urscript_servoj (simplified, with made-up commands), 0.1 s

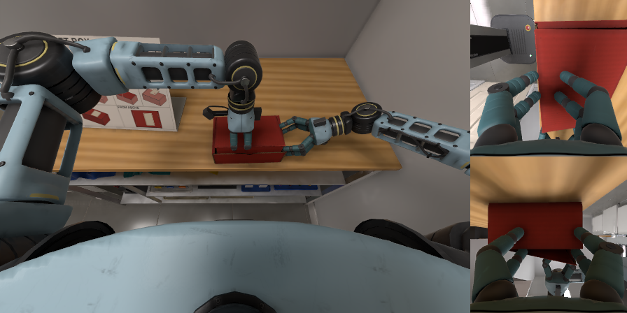R joints 73 76 -98 105 -30 52 -8, 412 -175 910, 0 89 -46, -100 0 0, 74, tips 19 -44 131, 19 46 131, -19 45 131, -19 -44 131. L joints 97 16 -95 102 -80 86 86, 376 -18 957, -7 -1 -100, 100 1 -7, 31, tips 19 24 131, 19 -23 130, -19 -21 130, -19 17 129. Torso joints 678. Base. Head 0 63. Camera 116 -1 1358, 46 0 -89, -1 -100 0
right: servoj([1.2754, 1.3200, -1.7155, 1.8392, -0.5179, 0.9097, -0.1464])
right: rq_move(87)
right: set_thumb([0.019, -0.044, 0.131])
right: set_index([0.019, 0.046, 0.131])
right: set_middle([-0.019, 0.045, 0.131])
right: set_ring([-0.019, -0.044, 0.131])
left: servoj([1.6870, 0.2830, -1.6507, 1.7881, -1.3997, 1.4961, 1.5013])
left: rq_move(185)
left: set_thumb([0.019, 0.024, 0.131])
left: set_index([0.019, -0.023, 0.130])
left: set_middle([-0.019, -0.021, 0.130])
left: set_ring([-0.019, 0.017, 0.129])
set_torso([0.678])
set_base([0.000, 0.000, 0.0000])
set_head([-0.0063, 1.0947])

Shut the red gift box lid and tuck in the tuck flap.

right: servoj([1.2814, 1.3171, -1.7124, 1.8158, -0.5233, 0.9465, -0.1502])
right: rq_move(86)
right: set_thumb([0.019, -0.045, 0.131])
right: set_index([0.019, 0.045, 0.131])
right: set_ring([-0.019, -0.048, 0.130])
left: servoj([1.7205, 0.2707, -1.6573, 1.8304, -1.4573, 1.4793, 1.5670])
left: rq_move(189)
left: set_thumb([0.019, 0.020, 0.130])
left: set_index([0.019, -0.025, 0.130])
left: set_ring([-0.019, 0.020, 0.130])
set_base([0.000, 0.000, -0.0002])
set_head([-0.0054, 1.0930])
